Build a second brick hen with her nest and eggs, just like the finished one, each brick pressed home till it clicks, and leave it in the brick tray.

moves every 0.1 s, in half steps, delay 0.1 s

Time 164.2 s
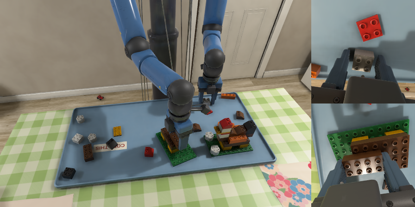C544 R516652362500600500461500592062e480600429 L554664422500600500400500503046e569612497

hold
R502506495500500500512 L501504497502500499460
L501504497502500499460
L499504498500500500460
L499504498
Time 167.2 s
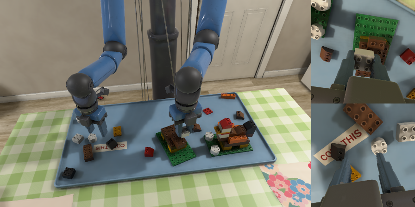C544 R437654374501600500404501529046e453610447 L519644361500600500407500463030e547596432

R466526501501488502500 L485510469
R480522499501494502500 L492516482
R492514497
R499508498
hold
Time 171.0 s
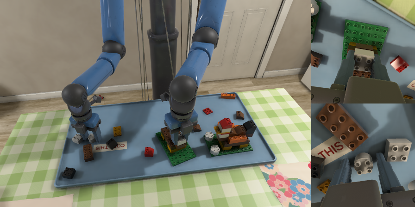C544 R432663374500600500403500524046e452610448 L517647358500600500408500461030e545593428

L500524496
L500532496
L500528496
L500526496
L500518496
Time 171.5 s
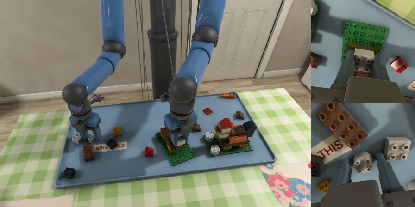C544 R432663375500600499403500524046e452610448 L516648358500600499408500461030e545592428

L500510496
L500508496
L500506496
hold
hold
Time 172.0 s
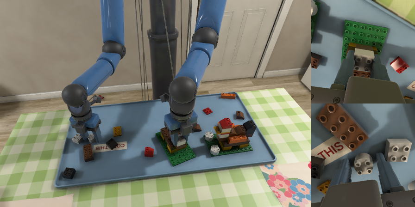C544 R432664374500600500403500524046e452610448 L516648358500600500408500461030e545593429

hold
hold
L500508494
L500510494
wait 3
R500504496502500499460 L500508494500500500512
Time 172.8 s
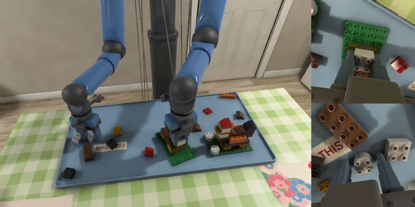C544 R432663374500600500403500524046e452610448 L517648358500600500408500461030e545593429

R500504496502500499460
R498506496500500500460
hold
R500504496500500500460
R500504496500500500469
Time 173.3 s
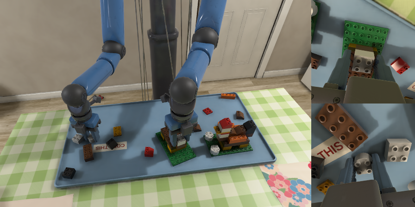C544 R432664374500600500403500524030e452610448 L517648358500600500408500461042e546593429

hold
L498506494
R501496497 L498498494
R505480496 L498486494
R521466489500496500500 L502476499503508501500
R548456480500488500500 L509474505503522501500
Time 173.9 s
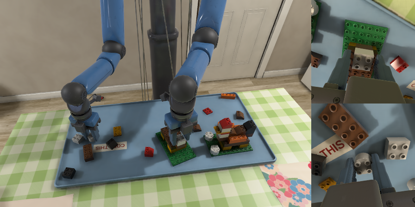C544 R433660374500600500403500523030e453610447 L517645358500600500407500462042e546593429

R573454472502484499500 L516482513500536500500
R591458464502480499500 L522492521500550500500
R601466461500476500500 L526502526500558500500
R607472460500476500500 L526508526500562500500
R607476460501476497500 L524510527502562499500
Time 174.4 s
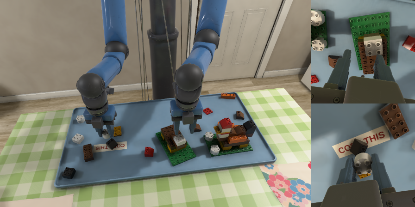C544 R456647366499600500400499504030e459607439 L522641365500600500400500505042e550599436

R606480458501476497500 L524512527502562499500
R606484458499476498500 L523514525500562500504
R609484459499476498500 L524516527500560500500
R611486459500476500500 L525518529500560500500
R610490457500476500500 L524520527500562500500
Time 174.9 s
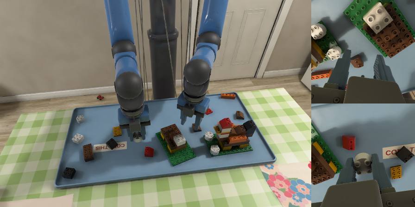C544 R486641356500600500402500481030e470600427 L529644374500600500420500560046e554604445

R608494458499476498500 L523524525502560499500
R608500458499476498500 L523528525502558499500
R583526466499480498500 L521530524500554500500
R539568480 L519532520500546500500
R509590490 L515534515499538498500
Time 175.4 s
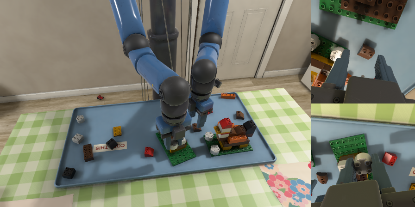C544 R512643348500600501408500461030e482591417 L535650382499600500463499593046e558608454

R499582492 L508534510499528498500
R497564493 L505532507500518500500
R499546492 L503528501500510500500
R503530492 L501522497
R503516492
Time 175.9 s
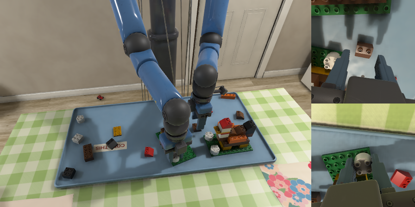C544 R512660347501600500408501462030e482590416 L537657384500600500483500599046e559610457

hold
L499504498
hold
hold
hold
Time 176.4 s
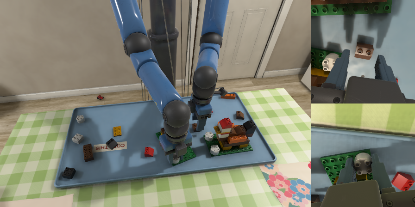C544 R512660347501600500408501462030e482590416 L537658385500600500483500598046e559610457

R504506494 L498502496
hold
hold
hold
R502506495 L498508496502504499500
L498510496503508501500
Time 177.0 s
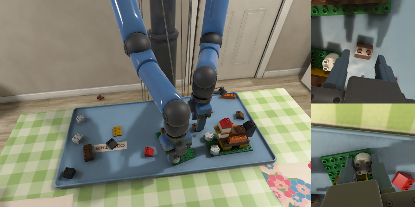C544 R512660348501600500408501462030e482591417 L537658385500600500484500599046e559609457

R504510494 L498514496
R503512492 L500518496
R504514490 L501520497
R504514490 L499520498
R502514490 L498520496
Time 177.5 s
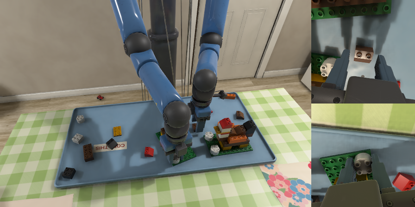C544 R513661348501600500408501462030e482590416 L537661385500600501486499599046e559610457

R500518494 L500518496
R501526493 L500514496
R504534494 L500514496
R503530492
R501528493
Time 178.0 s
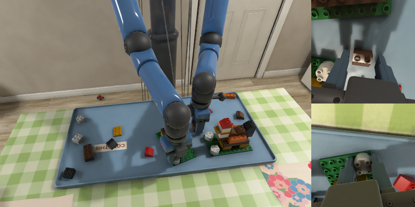C544 R513662348501600499408500462030e483589415 L537664385500600501486499599046e559609457

R501518493 L501506491500500500500
R502510495
R502508495 L499506492
hold
hold
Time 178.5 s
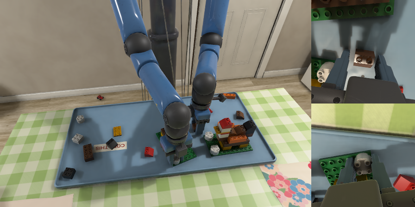C544 R513662347501600500408501462030e482590416 L537664384500600501486499599046e559610457

hold
R501508493
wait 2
R501508493501500502512 L498504496500500500460
L498504496500500500460
R503508492502500499500 L499504498500500500460
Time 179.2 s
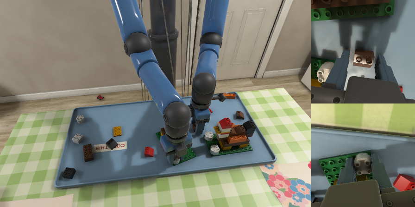C544 R512662348500600500408500462036e482590416 L537664385500600500486500599046e559610457

hold
L500506496
L500506496500500500469
hold
hold
R501500493 L500500496
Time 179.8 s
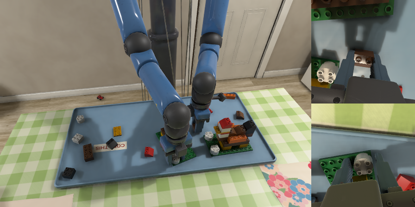C544 R512662348501600500408501462042e482590416 L537664385500600500486500599030e559610458

R501486493 L498488496500498500500
R501466493 L495476493500492500500
R502440495 L489466489502480499500
R500418496 L483462485502466499500
R494402496 L478460479500454500500
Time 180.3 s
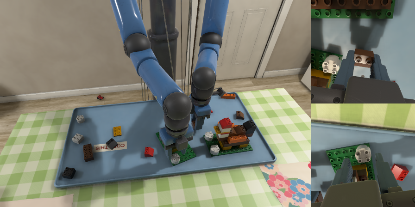C544 R512647348501600500408501462042e481592418 L535655383500600501471499596030e558609455

R471410499 L475464476500446500500
R430448503498502501500 L472470475502442499500
R395488507498504501500 L472476475502440499500
R381510510 L470478475500440500500
R379518511500502500504 L470480475500440500500
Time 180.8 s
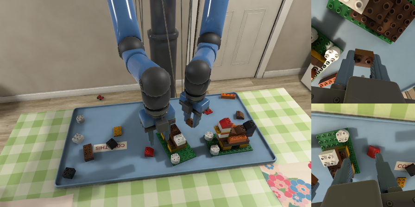C544 R491634350501600498407500463042e472597422 L528646377500600501424500566030e554605447

R384524511 L470482475500440500500
R385528511501502502500 L471484473500438500500
R387532510501504502500 L474488474500438500500
R389536509 L472492475500440500500
R389540509503502501500 L471494473500440500500
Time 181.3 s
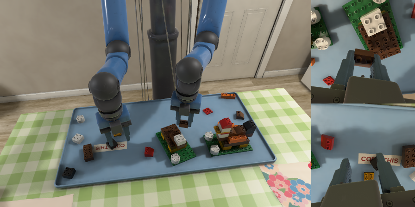C544 R459641354501600498406500465046e459603429 L520641371500600501401500512030e549601439

R394542509503502503500 L472498475500442500500
R406546508503502501500 L476504478500448500500
R421546507 L479510481498458501500
R441544503501502502500 L485518485498468501500
R460542502 L491522489500476500500
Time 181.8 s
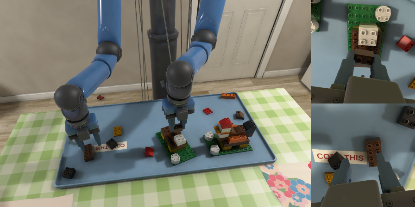C544 R434653357501600500406501467046e450603431 L514642367500600500405500468030e546597435

R480534498 L494524492501488502500
R490526498 L498522494501496502500
hold
hold
hold
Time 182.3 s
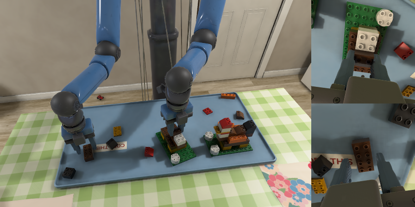C544 R431657358500600500406500467046e450603432 L513645366499600501408500462030e546597435

hold
R500508494 L500508494
R500510494500502500500 L499512492499498498500
R500514494 L501512491
R500518496 L500510494
R500518496 L500510494
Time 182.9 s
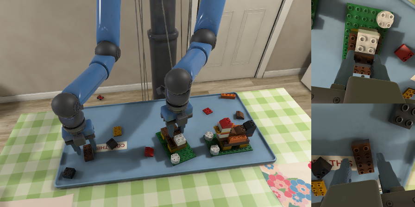C544 R431659358500600500405500468046e450603432 L514646366500600500408500461030e545597435

R500520496 L500512496
R498520496 L500514494
R498518494 L498518494
R500514494 L498524496
R500512494 L500530496
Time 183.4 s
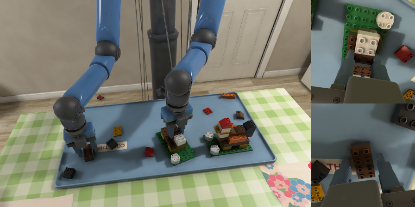C544 R431663358500600500405500468046e449603432 L514648366500600500408500461031e545597434

L500528496503500501500
R499510492 L500526496
L500518496
L500510496
L500508496
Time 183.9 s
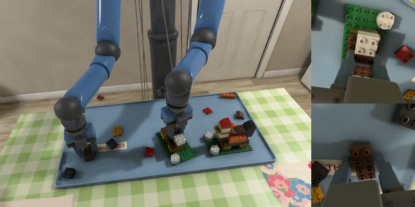C544 R431663358500600500405500468046e449603432 L514648366500600500408500461030e546597434

hold
hold
hold
hold
hold
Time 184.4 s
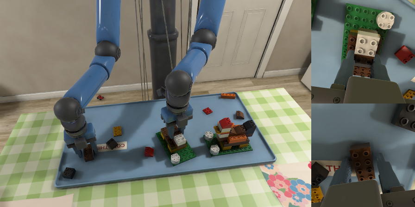C544 R431663358500600500405500468046e449603432 L514648365500600500408500461030e546597434

R500506496500500500460 L498506496502500499510
R500506496500500500460 L498506496502500499509
R500504494500500500460
hold
hold
R500506496500500500466
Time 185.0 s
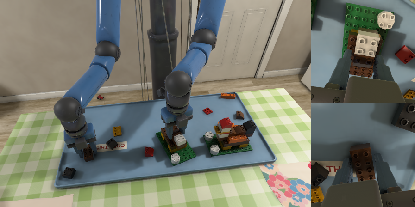C544 R431663358500600500405500468031e449603432 L514648366500600501408501461040e545597434

hold
hold
R501502497 L500500494
R504490500 L500484494
R514480507 L506466500496496502500
R533474521 L528454510491488504500
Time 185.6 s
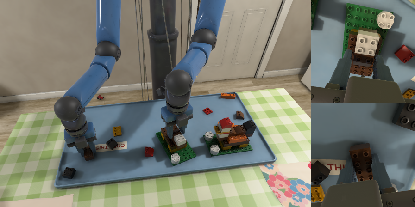C544 R432661358500600500405500468030e450604433 L514645365500600500408500461039e546597435

R554474536500498500500 L552458522487480505500
R573476546 L577476533490472506500
R585478549502498499500 L595496541495464504500
R594484545502496499500 L600508543499460503500
R598488538 L597516540500462500500
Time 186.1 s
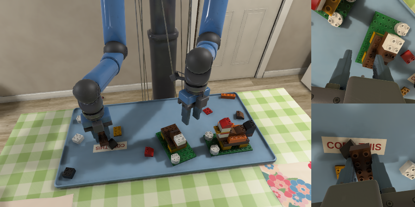C544 R451653371500600499406500466030e458610447 L533637375497600491421492439039e557607450

R599490530502498499500 L594522539500462500500
R603492524502498499500 L594526539500462500507
R605494517501496497500 L595530541502462499500
R606496510 L595532541503462501500
R607498501 L595536541504464500500
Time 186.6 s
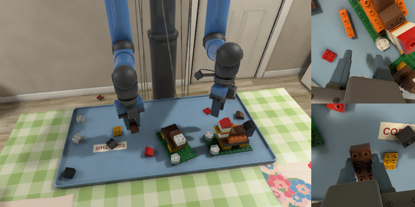C544 R479649379500600500407500463030e464611451 L559642387499600491449491414045e565612465

R601498493500498500500 L590540539506466500500
R590500487 L581540534508468499500
R576504486501498497500 L567540526511474500500
R561506486 L552540522511480500500
R545508488500498500500 L538536514506484500500
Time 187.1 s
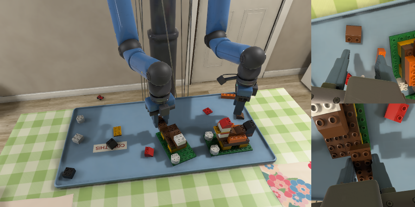C544 R504648378500600500408500462030e472608444 L582652398500600498476498403046e568613472

R527512491 L523530508504490500500
R511516495 L512524504502496499500
L504514498
hold
R500504496
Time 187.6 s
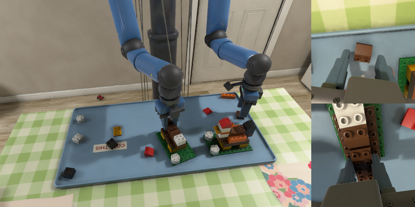C544 R509650377500600500408500461030e473608443 L586657400500600500483500402046e568613473

hold
R502504495 L501506497
R503504492 L501508497
R503506492 L501510497
R501508493 L501514497
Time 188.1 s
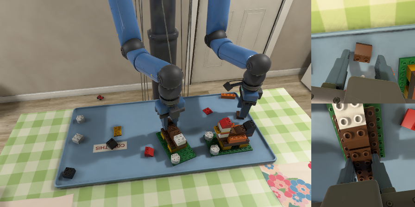C544 R509650377500600500408500461030e474607443 L586658400500600500482500402046e568613473

R501510493 L499518498
R502512495 L498520496
R502512495 L500522496
R498514496 L501520497
R498520496 L501518497
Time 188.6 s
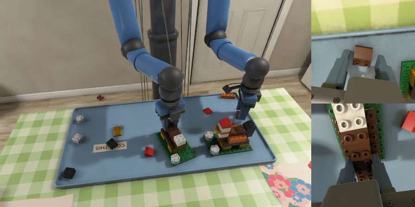C544 R509651376500600500408500461030e474607442 L586662400500600500482500402046e568613473

R501532497 L500514496
R502538499 L500510494
R501534497
R501528497
R501516497
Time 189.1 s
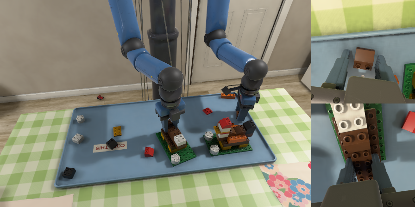C544 R509652376500600499408500461030e474607442 L586663401500600500482500402046e568613474

R501508497
hold
hold
R499506498
hold
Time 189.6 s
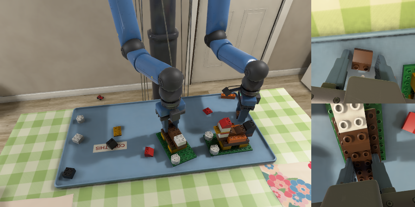C544 R509652376500600499408500461030e474607443 L586664400500600500482500402046e568613473

hold
R501508497502500499512 L500506496500500500460
L500506496500500500460
L501506497501500502460
hold
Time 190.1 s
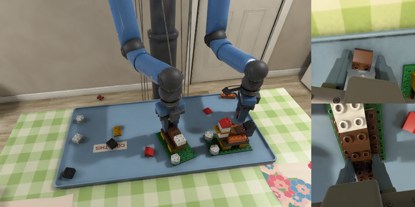C544 R509653376500600499408500461042e473607443 L586664400500600500482500402039e568613474

L501504497500500500460
hold
R500502496
R500490496 L498494496
R500476496 L493480494500502500500
R482468488500504500500 L478468489500508500500
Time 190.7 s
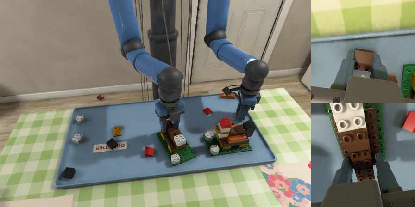C544 R509650376500600500408500461042e474607442 L586662400500600500482500402030e568613473

R456466477497508499500 L461462484499514498500
R428474467496514500500 L440462475497522499500
R407488458496518502500 L424464469496528500500
R397498454498518501500 L415466468496532500500
R396502452498518501500 L413472469496532502500
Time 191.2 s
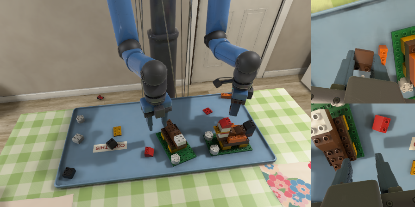C544 R491643369500600497404500472042e468607440 L571651394501600497463497407030e566612469

R398506451498518501500 L415476468496532502500
R400510452498518501504 L415480466496532502500
R398512453496518502500 L413482467499534503500
R398516453496518502500 L413484467501534502500
R397518454496518502500 L412486465500534500500
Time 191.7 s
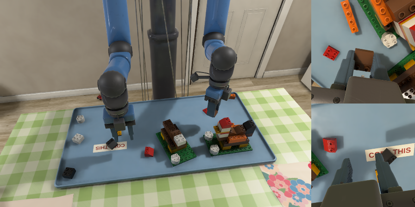C544 R462644357500600495401499490046e459604433 L546643386499600494436495424030e561610459

R396520452496520502500 L409490464500534500500
R398522451496518502500 L410494466500532500500
R400526452496518500500 L413496467500532500500
R409528458496516500500 L422500469502530499500
R421530461497514499500 L433506474504526498500
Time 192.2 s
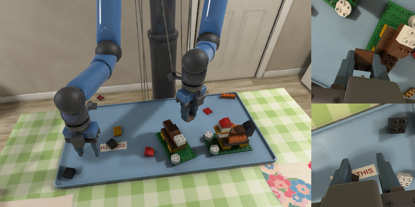C544 R434649345499600492400500508046e449598423 L522640378498600495415496448030e551605446

R436530466498512501500 L445514477504520498500
R449530471496510502500 L457520481506516498500
R468530481498506501500 L475522487506510498500
R483526485 L491522493
R492518490 L498518496
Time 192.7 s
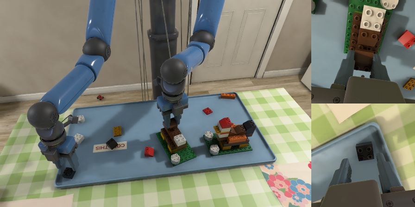C544 R420656339499600490401500516046e443593417 L510644373500600500408500461030e545600440

hold
hold
hold
R500510494500502500500
R501512493 L500508494
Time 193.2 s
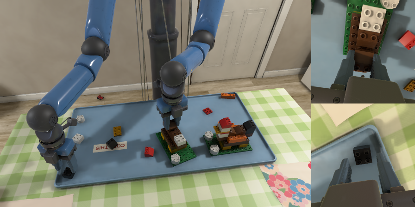C544 R419657338498599490401500516046e443593417 L510645374500600500408500461030e545600440

R501516493500502500500 L500510494
R499518492 L500510496
R499520492 L502510495
R500520494 L502512495
R500522494 L498512494
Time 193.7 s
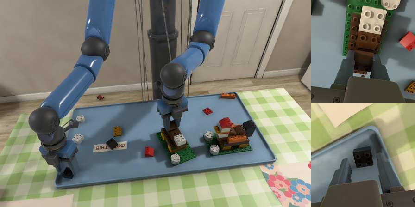C544 R420660338498599490402500518046e443593416 L511647373500600500408500461030e546601440

R497520493 L496514495
R497518493 L498522496
R498514490 L499530498
R498512490500500500500 L499532498
hold
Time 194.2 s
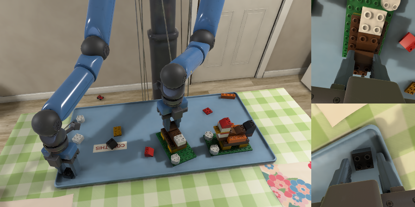C544 R420662339498599489402500518046e443592416 L511647373500600499408500461030e546600440

L498522496
L499512498
hold
L498510496
hold
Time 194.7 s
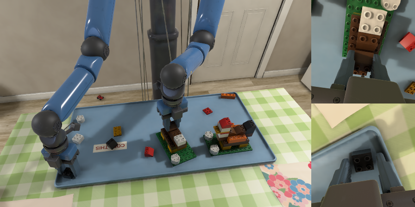C544 R419663338498599489402500518046e443592416 L511647373500600500408500461030e546601440

hold
L500520496
L500530496
L500538496
L500544496
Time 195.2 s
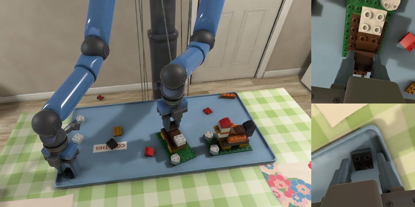C544 R419663339498599489402500517046e443592416 L510647373500600500408500461030e545600440

hold
L501544497
hold
L501542497
L501532497
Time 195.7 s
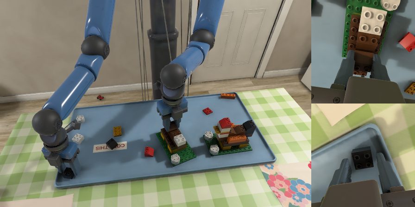C544 R420663339498599489402500517046e443592416 L510647373500600499408500461030e545600440

L501522497
L500516496
L500512496
hold
hold
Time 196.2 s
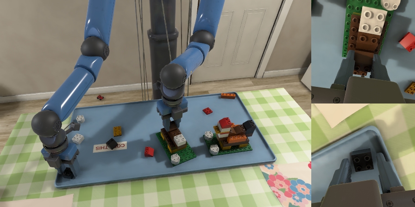C544 R419663338498599489402500518046e443592416 L510647373500600500408500461030e546601440

L500504496
L500498496
L498494494
L498496494
L498500496
